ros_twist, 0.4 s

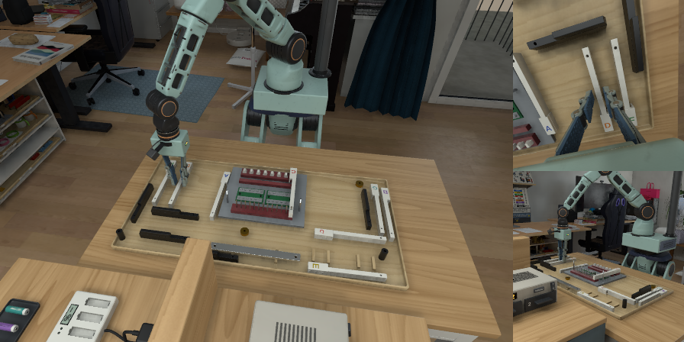R 431 -301 42, 0 1 -100, -1 -100 -1, 24. Base. Camera 1150 57 779, -73 -10 -68, -14 99 0

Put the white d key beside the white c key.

twist: {linear: {x: 0.000, y: 0.000, z: -0.003}, angular: {x: 0.00, y: 0.00, z: 0.00}}
gripper: {position: 0.000}
cmd_vel: {linear: {x: 0.000, y: 0.000}, angular: {z: 0.000}}
